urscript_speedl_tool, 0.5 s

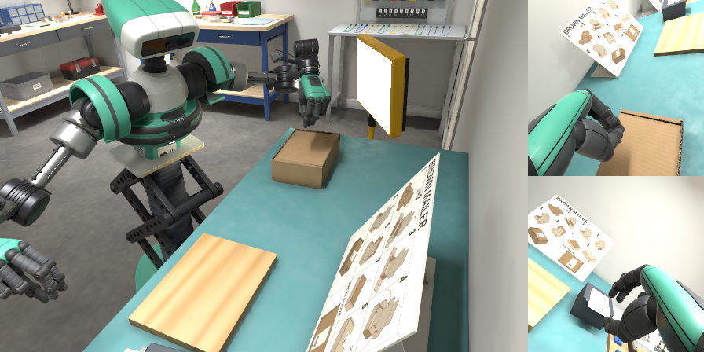R -362 443 399, 57 80 -19, 76 -60 -24, 30, tips 15 24 124, 24 69 125, 6 70 125, -10 40 66, -21 39 59. L 102 444 1005, -15 98 -10, -33 5 94, 0, tips 15 -44 119, 18 -50 125, 5 -44 122, -10 -43 56, -22 -42 51. Base. Camera 616, -3 53 85, 100 5 0

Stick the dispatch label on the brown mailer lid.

speedl(in_tool([-0.052, 0.011, 0.155, -0.44, 0.02, 0.01]), a=5) # right
rq_move(176) # right
set_thumb([0.000, 0.000, 0.000]) # right
set_index([0.000, 0.000, 0.000]) # right
set_middle([0.000, 0.000, 0.000]) # right
set_ring([0.000, 0.000, 0.000]) # right
set_little([0.000, 0.000, 0.000]) # right
speedl(in_tool([0.000, 0.000, 0.000, 0.00, 0.00, 0.00]), a=5) # left
rq_move(255) # left
set_thumb([-0.006, 0.041, 0.017]) # left
set_index([0.007, -0.022, 0.010]) # left
set_middle([0.002, -0.019, 0.012]) # left
set_ring([0.000, 0.002, 0.003]) # left
set_little([0.000, 0.002, 0.003]) # left
set_base([0.000, 0.000, 0.000])
